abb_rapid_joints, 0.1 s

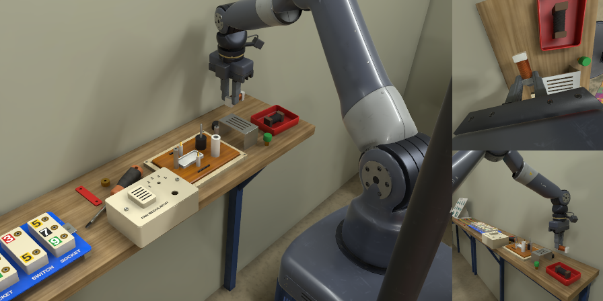R joints 10 53 62 -3 63 -110, 624 -109 83, 3 -6 -100, -98 -20 -1, 23. Torso joints 525. Base. Camera -242 671 720, 61 -55 -57, -64 -76 4
MoveAbsJ [9.7,52.9,61.7,-3.4,63.4,-109.6], vmax, fine, tool0;
g_MoveTo 23.1;
Set_torso [524.5];
Set_base [0.0,0.0,0.0];

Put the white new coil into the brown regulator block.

MoveAbsJ [7.6,51.0,63.3,-4.3,65.5,-86.6], vmax, fine, tool0;
g_MoveTo 0.0;
Set_base [-0.2,0.0,0.0];
